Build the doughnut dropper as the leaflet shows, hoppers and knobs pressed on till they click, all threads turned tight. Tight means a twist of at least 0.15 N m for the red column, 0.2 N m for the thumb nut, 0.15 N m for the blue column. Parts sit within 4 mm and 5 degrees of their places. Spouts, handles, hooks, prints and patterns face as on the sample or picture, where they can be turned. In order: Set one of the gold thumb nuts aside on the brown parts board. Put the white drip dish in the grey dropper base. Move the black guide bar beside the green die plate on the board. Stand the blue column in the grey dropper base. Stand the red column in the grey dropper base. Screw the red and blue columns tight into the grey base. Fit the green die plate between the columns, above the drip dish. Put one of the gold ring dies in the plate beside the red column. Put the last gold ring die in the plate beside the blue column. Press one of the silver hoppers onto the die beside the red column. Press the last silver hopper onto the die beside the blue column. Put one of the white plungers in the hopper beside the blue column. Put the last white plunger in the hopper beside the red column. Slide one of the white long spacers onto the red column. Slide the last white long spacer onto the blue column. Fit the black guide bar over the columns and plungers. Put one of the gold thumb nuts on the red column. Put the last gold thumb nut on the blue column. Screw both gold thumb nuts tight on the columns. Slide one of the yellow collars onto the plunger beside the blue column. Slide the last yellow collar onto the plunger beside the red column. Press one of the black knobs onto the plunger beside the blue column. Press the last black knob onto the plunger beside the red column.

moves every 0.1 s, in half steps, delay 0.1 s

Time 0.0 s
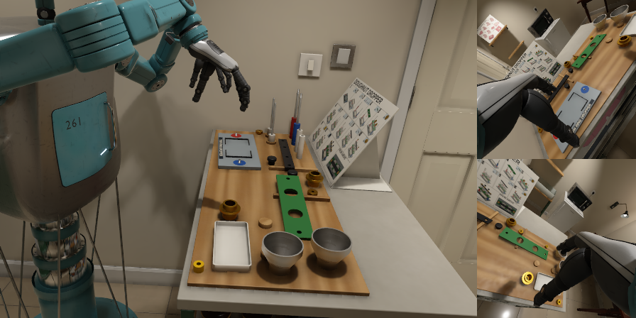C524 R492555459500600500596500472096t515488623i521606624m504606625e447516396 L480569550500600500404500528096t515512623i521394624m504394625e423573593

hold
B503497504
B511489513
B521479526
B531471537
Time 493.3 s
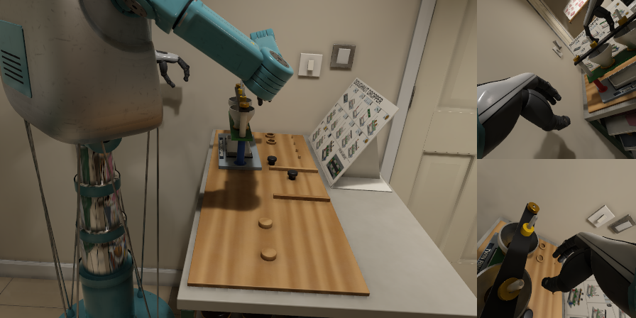C524 R527579553500600500539500592049t515515624i521579625m504578625e519538460 L448577598539591516416542467039t515480625i521427626m504426625e337554574

R560552433500518498500
R552550428500518498500e500498437
R543550423500518500500
R535550420500518500500
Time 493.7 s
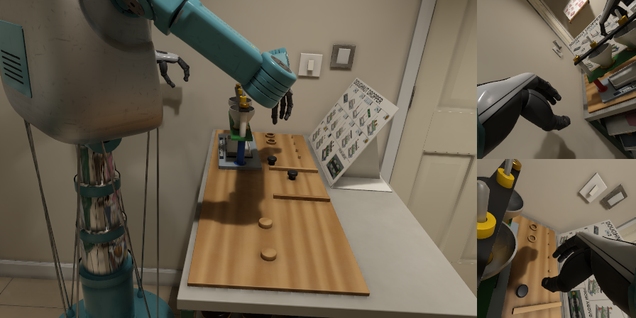C524 R541591537500600500553500585049t515515624i521579625m504578625e518539443 L448577598539591516416542467039t515480625i521427626m504426625e337554574

R529548417500518500500
R524548414500518500500
R522548414500518500500
R519548418500516500500
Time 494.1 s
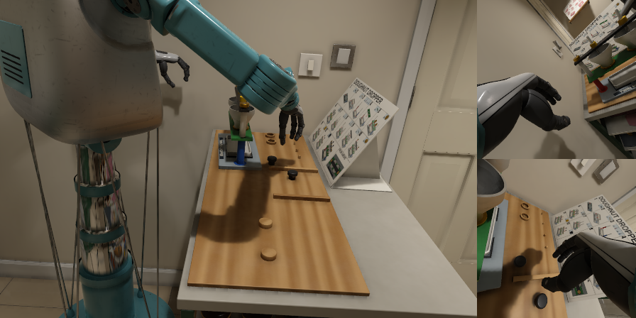C524 R546602518500600500564500577049t515515624i521579625m504578625e516538429 L448577598539591516416542467039t515480625i521427626m504426625e337554574

R515550435500512500500
R510552457498508500500
R505544478
R501532494500502500500
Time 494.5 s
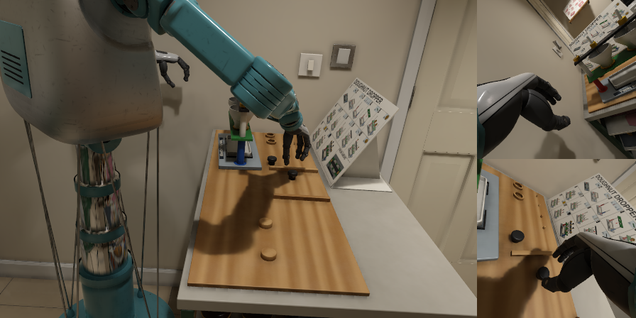C524 R549612508500600500568500573049t515515624i521579625m504578625e513539424 L448577598539591516416542467039t515480625i521427626m504426625e337554574

R500518500
hold
hold
hold
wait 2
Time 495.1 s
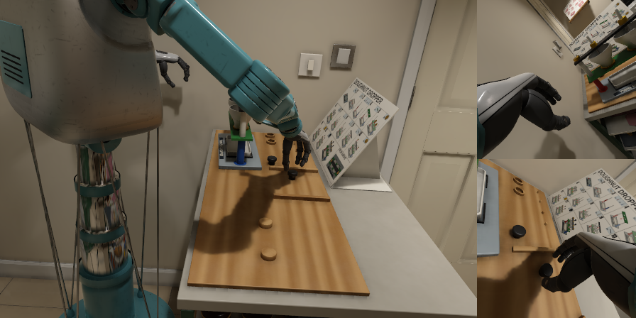C524 R549614508500600500569500573049t515515624i521579625m504578625e512540425 L448577598539591516416542467039t515480625i521427626m504426625e337554574

R502512502
R503526505500498500500
R502532502
R500528500
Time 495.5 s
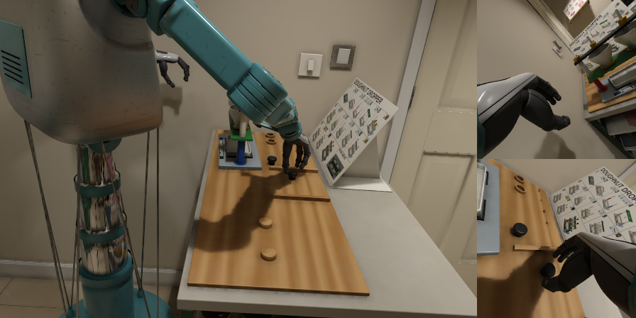C524 R549618509500600500568500573049t515515624i521579625m504578625e512541426 L448577598539591516416542467039t515480625i521427626m504426625e337554574

R500518500
hold
hold
R500500500
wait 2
Rt500506500i500495500m500495500
hold
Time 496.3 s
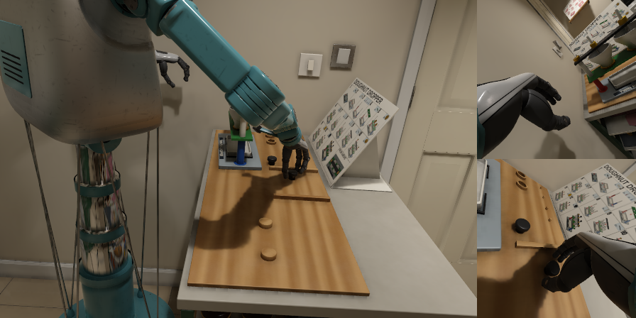C524 R549621509500600500568500573049t515515624i521579625m504578625e511543428 L448577598539591516416542467039t515480625i521427626m504426625e337554574

Ri500495500
Rt500504500i500495500m500495500
Rt500504500i500495500m500495500
Ri500495500
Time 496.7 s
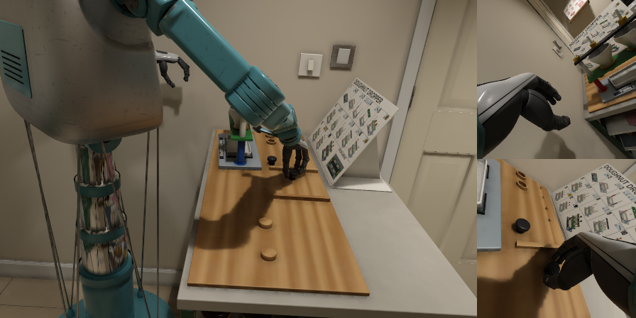C524 R549621509500600500568500573036t515521624i521572625m504572625e511543428 L448577598539591516416542467039t515480625i521427626m504426625e337554574

Rt500504500i500495500m500495500
Rt500504500i500495500m500495500
Rt500504500i500495500
Rt500499500i500499500m500495500
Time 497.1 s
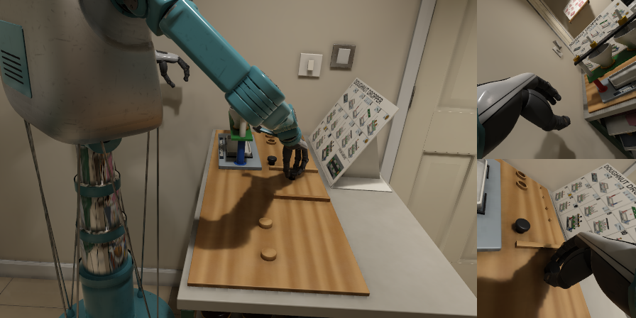C524 R549621509500600500568500573027t515525625i521566626m504566625e511543428 L448577598539591516416542467039t515480625i521427626m504426625e337554574

Rt500504499i500497499m500499500
Rt501512497i500493498m501498499
Rt501519495i500489497m501497498
Rm501496498
R500494500i499489497m500494498
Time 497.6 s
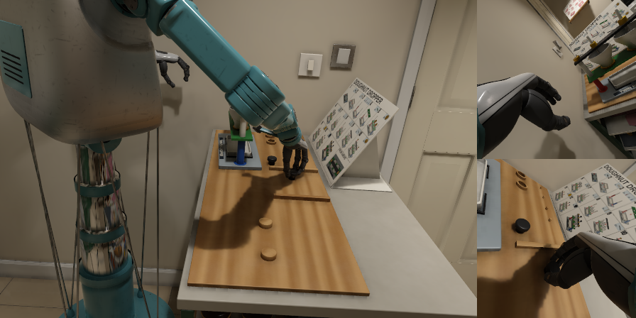C524 R549621509500600500568500573024t515526624i521565625m504566625e511543428 L448577598539591516416542467039t515480625i521427626m504426625e337554574

R500482500t502517496
R493462505500498498500i499488497m500493498
R482440514500494498500t502518495i499488496
R468426526500488500500e519468493
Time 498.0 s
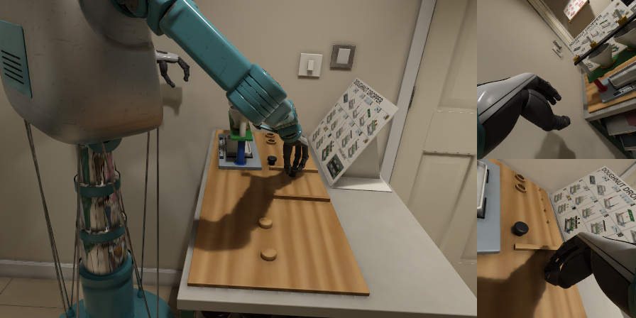C524 R549617509500600500568500573023t515527624i521565625m504565625e512542426 L448577598539591516416542467039t515480625i521427626m504426625e337554574

R457420536500484502500t502519495
R450420542498482502500t502519494i499488496
R448420543500482500500
R448420543500482500500
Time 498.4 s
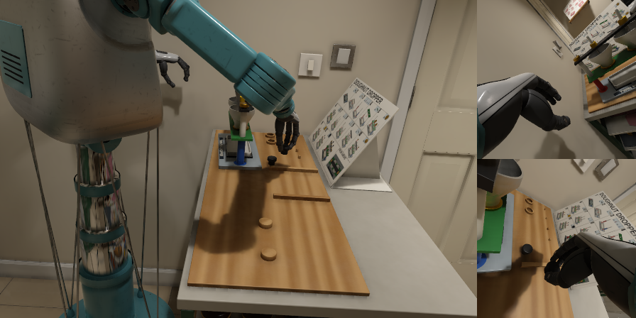C524 R539598517501600500558500581023t515527624i521564625m504565625e516535426 L448577598539591516416542467039t515480625i521427626m504426625e337554574

R446420543500480500500
R446420543500480502500
R448422543500480502500
R447420545500480500500
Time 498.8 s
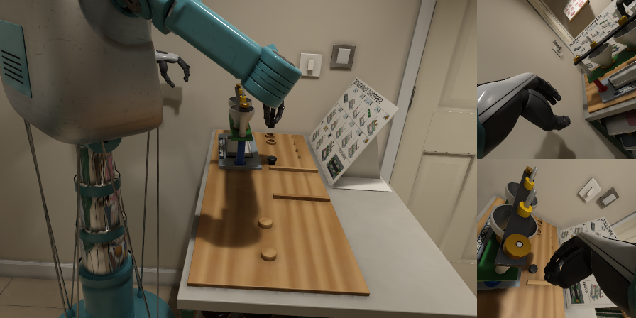C524 R527581526501600500546500589023t515527624i521565625m504565625e519533432 L448577598539591516416542467039t515480625i521427626m504426625e337554574

R447420545500482500500
R446420543500482502500
R446420543500482502500
R450430542500482500500e513484564
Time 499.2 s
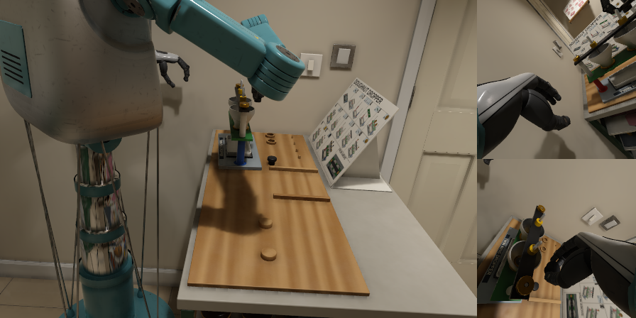C524 R517566534501600500535500594023t515527624i521565625m504565625e522533441 L448577598539591516416542467039t515480625i521427626m504426625e337554574

R454448538500482500500
R466476528500486500500
R484504514
R495518503
